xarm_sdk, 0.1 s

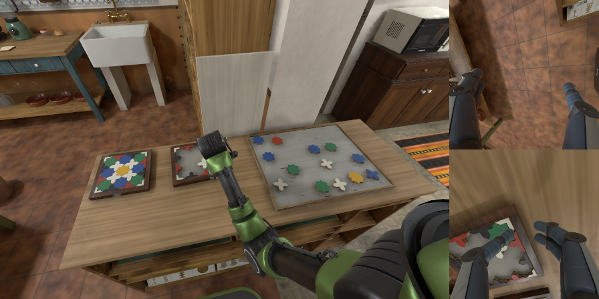R 574 -78 865, -1 0 -100, -97 24 1, 32, tips 0 -25 145, 12 24 147, -12 24 147. L 166 492 650, 13 42 -90, -27 -85 -44, 126, tips 0 75 145, 12 -74 147, -12 -74 146. Base. Head -12 47. Camera 110 -16 1499, 66 -14 -73, -21 -98 0
right.set_servo_cartesian([573.8, -77.7, 865.2, 179.3, 0.1, -104.0])
right.set_gripper_position(217)
right.move_thumb(0.0, -25.1, 145.4)
right.move_index(11.5, 24.2, 146.7)
right.move_middle(-11.5, 24.2, 146.7)
left.set_servo_cartesian([165.7, 491.9, 649.9, -153.8, 0.0, -17.7])
left.set_gripper_position(850)
left.move_thumb(0.0, 75.0, 145.1)
left.move_index(11.5, -74.1, 146.8)
left.move_middle(-11.5, -73.8, 146.5)
base.move(0.0, 0.0, 0.0)
head.move(-12.0, 47.1)

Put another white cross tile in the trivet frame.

right.set_servo_cartesian([541.4, -168.3, 865.9, 179.3, -0.5, -119.3])
right.move_thumb(0.0, -24.6, 145.2)
right.move_index(11.5, 23.8, 146.6)
right.move_middle(-11.5, 23.7, 146.7)
left.set_servo_cartesian([165.7, 491.8, 650.1, -153.8, 0.0, -17.7])
left.move_thumb(0.0, 75.2, 145.0)
left.move_index(11.5, -73.9, 146.1)
left.move_middle(-11.5, -73.9, 146.2)
base.move(0.0, 0.1, 0.0)
